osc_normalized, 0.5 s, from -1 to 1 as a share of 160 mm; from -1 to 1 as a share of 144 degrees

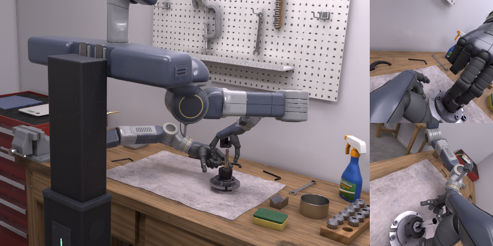R 479 -105 119, 0 0 -100, -19 98 0, 63, tips 15 8 124, 23 86 125, 7 86 125, -10 40 66, -21 39 60. L 502 -63 62, -35 -79 -50, -92 40 0, 70, tips 15 12 123, 15 -103 124, 6 -43 74, -10 -40 66, -21 -39 60. Base. Camera -932 -956 677, 78 57 -26, 60 -80 4

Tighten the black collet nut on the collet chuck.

[-0.036, -0.213, 0.411, -0.021, 0.001, -0.008, -0.30, 0.000, 0.000, 0.000, 0.000, 0.000, 0.000, 0.000, 0.000, 0.000, 0.000, 0.000, 0.000, 0.000, 0.000, 0.000, 0.185, 0.418, 0.335, 0.000, 0.000, 0.000, -0.42, 0.000, -0.006, 0.003, 0.000, 0.000, 0.000, 0.000, 0.000, 0.000, 0.000, 0.000, 0.000, 0.000, 0.000, 0.000, 0.000, 0.000, 0.000]
